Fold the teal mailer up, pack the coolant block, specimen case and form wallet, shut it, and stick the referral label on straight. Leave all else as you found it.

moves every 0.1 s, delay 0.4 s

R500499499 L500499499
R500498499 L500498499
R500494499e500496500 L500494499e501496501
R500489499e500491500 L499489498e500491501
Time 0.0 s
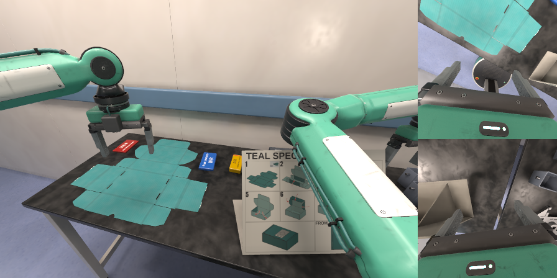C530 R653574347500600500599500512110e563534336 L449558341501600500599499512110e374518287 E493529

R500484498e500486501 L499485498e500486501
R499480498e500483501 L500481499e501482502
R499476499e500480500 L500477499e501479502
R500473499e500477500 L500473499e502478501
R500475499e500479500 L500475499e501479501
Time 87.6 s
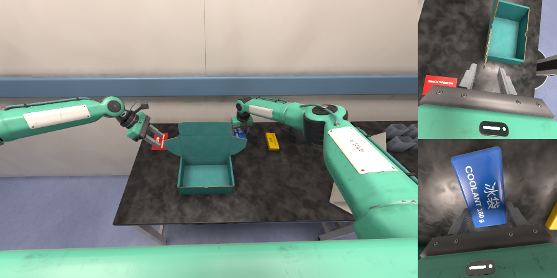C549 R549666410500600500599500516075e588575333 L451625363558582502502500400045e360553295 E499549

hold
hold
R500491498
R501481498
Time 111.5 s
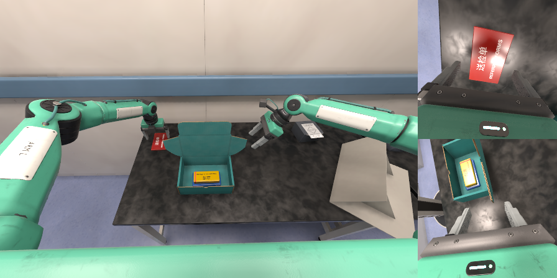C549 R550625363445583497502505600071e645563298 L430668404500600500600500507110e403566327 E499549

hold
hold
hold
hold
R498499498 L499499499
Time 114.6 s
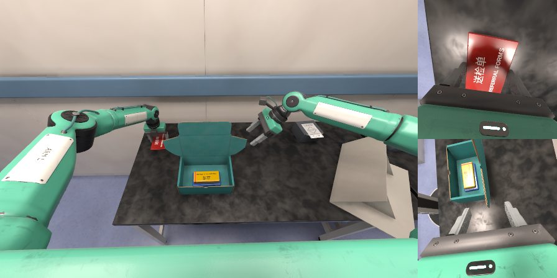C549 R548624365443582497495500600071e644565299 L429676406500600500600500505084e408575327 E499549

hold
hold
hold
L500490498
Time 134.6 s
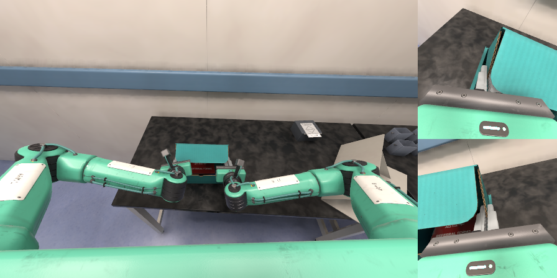C549 R523646352494531595600506504003e617607307 L470644350487549586598496517003e387591312 E499549

L500499499501500500500
hold
hold
hold
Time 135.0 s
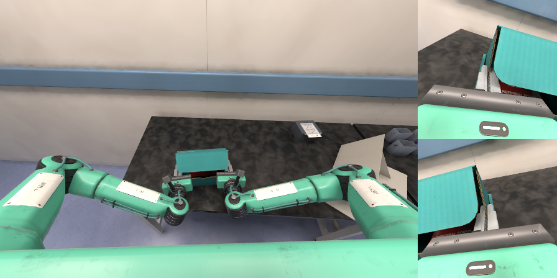C549 R524649351493524597600504506003e616610304 L470650346488525596599496513003e392602309 E499549

L500499499500500500540
L500499499500500500540
L500499499501499500540
L501499499501499500526
L501500499500500500500
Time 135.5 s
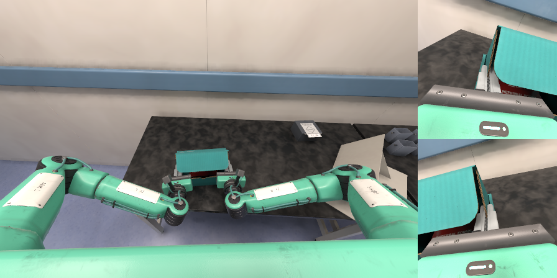C549 R524649351493524597600504506003e616610304 L470650346488525596599495513003e392602309 E499549

hold
L500499498
hold
L499497490e496504494
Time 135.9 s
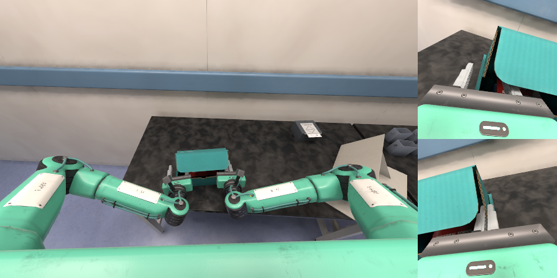C549 R524649351494524597600504506003e616610304 L470650346488524596599495514060e392602309 E499549

L497494477499501500500e489513482
L493491473495503503500e479512475
L489491481489507507500e473495482
L486491493484511511500e470473493
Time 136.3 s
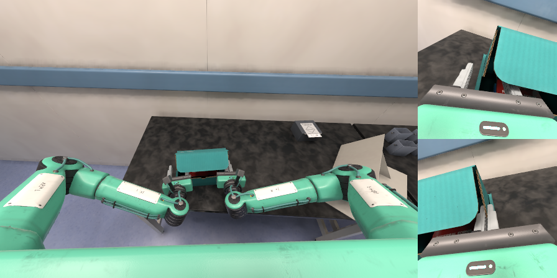C549 R524649351494524597600504506003e616610304 L470650346488524596599495514060e392602308 E499549

L484492500479513514500e468459499
L482492503476514516500e470452500
L482492503476515516500e473449500
L484491503476515515500e477450500
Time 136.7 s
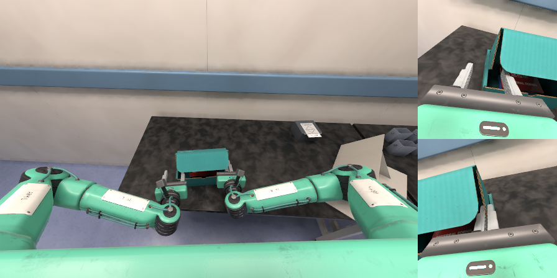C549 R524649351494524597600504505003e616610305 L467647337493535593600504506060e384605301 E499549

L486491502476516514500e484452500
L488491503476517513500
L491491503477518513500
L495490503479520511500
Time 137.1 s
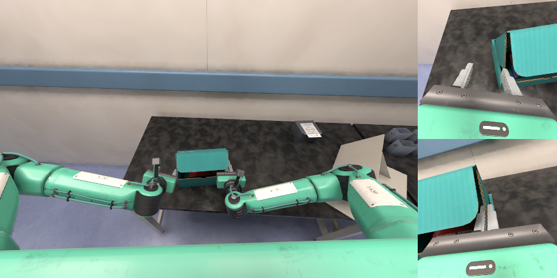C549 R524649351494524597600504505003e616610304 L459644339500563577595525480060e371586300 E499549

L499489504479522509500
L502488504480523508500
L505487504481525506500
L508487503481526505500
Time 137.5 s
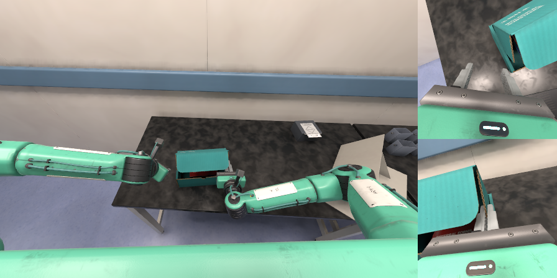C549 R524649351494524597600504505003e616610304 L454640340502586552580530448060e366567301 E499549

L509486504481526504500e518481517
L510486504481526504500e521483520
L511487504482525504500
L518490503485521503500
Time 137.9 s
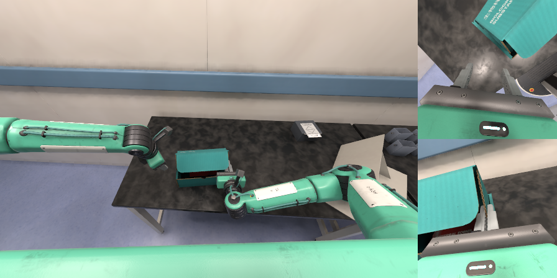C549 R524649351494524597600504505003e616610304 L455635343506597524553517417060e367554303 E499549

L529495503490514502500
L540498503495508501500
L547502503498503501500e542504528
L550504503e544503526
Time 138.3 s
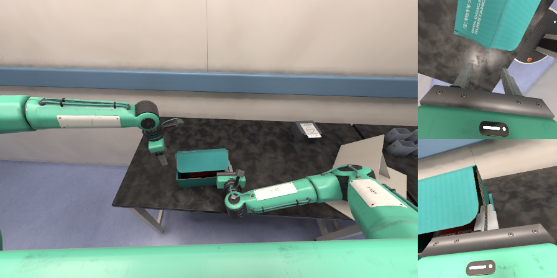C549 R524649351494524597600504505003e616610304 L460630345503600495518495402060e375547311 E499549

L548505503e542504522
L536508501
L518514498
L504514497
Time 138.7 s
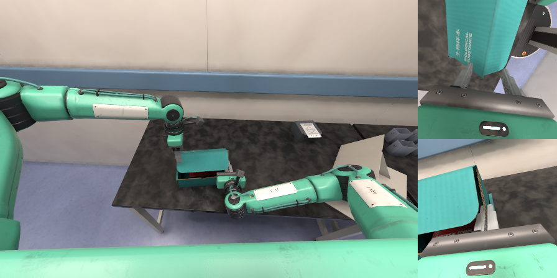C549 R524649351494524597600504505003e616610304 L477630346501599488508487401060e390548322 E499549

L500508498
L499504498
hold
hold
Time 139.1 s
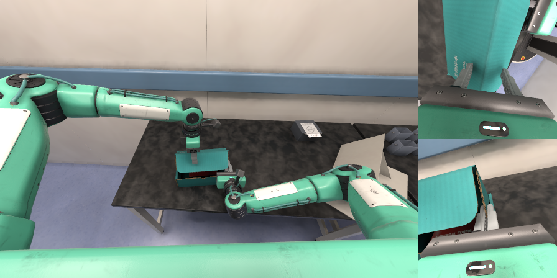C549 R524649351494524597600504506003e616610304 L489634347500599488508488401060e404550329 E499549

R500498499500501501532
hold
hold
R500499499500500500500
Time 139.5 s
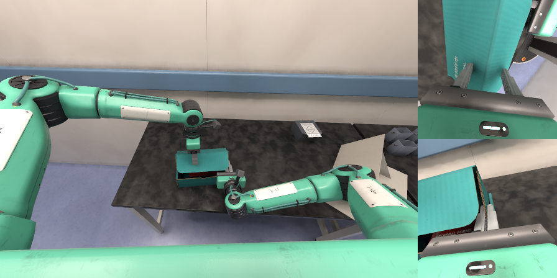C549 R524649351494524597600504506003e616610304 L490634347501599489508489401060e404551329 E499549

hold
R500499498
R503497491
R507493478499499499500
